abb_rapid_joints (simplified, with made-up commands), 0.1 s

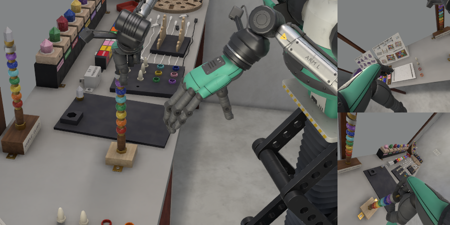R joints 115 14 -118 77 96 -105 146, 523 -127 1053, 0 0 -100, -3 -100 0, 19, tips 16 23 107, 17 70 108, 7 45 64, -10 43 57, -22 41 52. L joints 88 74 -58 127 76 -89 49, 432 250 1174, 0 0 -100, -100 0 0, 96, tips 15 12 123, 21 -106 124, 4 -106 125, -13 -107 122, -28 -104 102. Torso joints 312. Base. Camera 712 1075 1751, -21 -81 -55, -97 23 4
T_ROB_R: MoveAbsJ [114.9,13.7,-118.3,76.9,95.9,-105.1,146.2], v10, fine, tool0;
T_ROB_R: g_MoveTo 19.5;
T_ROB_R: Set_thumb [16.2,22.9,106.8];
T_ROB_R: Set_index [17.1,69.9,108.2];
T_ROB_R: Set_middle [6.7,44.8,64.0];
T_ROB_R: Set_ring [-10.0,42.5,56.6];
T_ROB_R: Set_little [-21.7,41.1,51.7];
T_ROB_L: MoveAbsJ [87.6,74.2,-57.6,126.7,75.9,-89.1,49.4], v10, fine, tool0;
T_ROB_L: g_MoveTo 96.0;
T_ROB_L: Set_thumb [15.1,12.0,123.1];
T_ROB_L: Set_index [21.1,-105.7,124.2];
T_ROB_L: Set_middle [4.0,-106.3,125.3];
T_ROB_L: Set_ring [-12.5,-106.8,121.6];
T_ROB_L: Set_little [-28.1,-104.4,102.2];
Set_torso [311.5];
Set_base [0.0,0.0,0.0];

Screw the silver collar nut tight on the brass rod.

T_ROB_R: MoveAbsJ [118.9,21.3,-118.9,92.5,84.6,-94.5,129.2], v800, fine, tool0;
T_ROB_R: g_MoveTo 23.7;
T_ROB_R: Set_thumb [16.2,20.9,106.7];
T_ROB_R: Set_index [16.0,72.9,108.1];
T_ROB_R: Set_middle [6.7,44.8,70.0];
T_ROB_R: Set_ring [-10.0,40.5,63.6];
T_ROB_R: Set_little [-21.7,39.1,56.7];
T_ROB_L: MoveAbsJ [87.6,74.1,-57.8,126.7,75.8,-89.1,49.5], v10, fine, tool0;
